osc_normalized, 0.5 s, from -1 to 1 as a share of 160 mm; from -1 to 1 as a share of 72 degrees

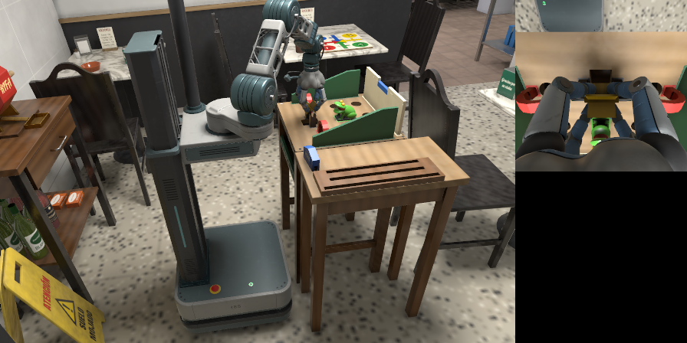R 413 211 72, 0 0 -100, 70 71 0, 32, tips 0 -26 156, 27 0 157, 0 26 157, -25 0 156. Base. Camera 71 -1176 761, 6 81 -58, 99 -12 -6

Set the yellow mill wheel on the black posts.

[0.006, -0.010, -0.142, 0.000, 0.000, 0.000, 0.78, 0.000, 0.000, 0.000, 0.000, 0.000, 0.000, 0.000, 0.000, 0.000, 0.000, 0.000, 0.000, 0.000, 0.000, 0.000]
